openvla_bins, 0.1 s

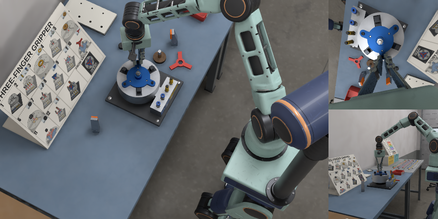R -95 -179 1941, -1 39 92, -99 15 -7, 8. Base. Camera 1849, 1 -39 -92

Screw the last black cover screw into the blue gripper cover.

128 128 128 128 144 166 0 128 128 128
